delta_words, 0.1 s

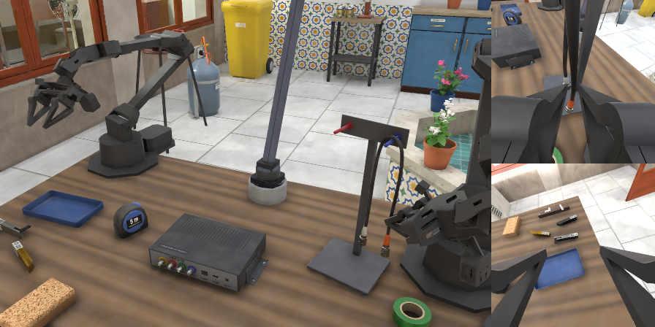R -502 372 957, -35 65 -67, -83 13 55, 66. L 266 435 628, -48 58 65, 80 -1 60, 14. Camera 575, 0 45 89, 100 0 0

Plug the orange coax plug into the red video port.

R right 0 L right 0 close 14
